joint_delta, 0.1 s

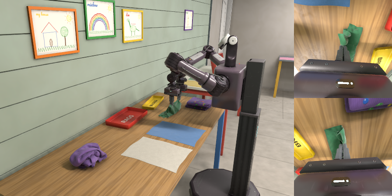R joints 121 27 -116 110 -68 21 81, 445 -81 886, 1 5 -100, -100 0 -1, 2. L joints 122 22 -117 108 -64 23 85, 446 55 885, 2 -5 -100, 100 0 2, 2. Torso joints 611. Base. Camera -280 1641 1486, 49 -82 -31, -86 -51 0

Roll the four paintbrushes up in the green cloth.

R502516505569508434549498 L503516505568512435548498
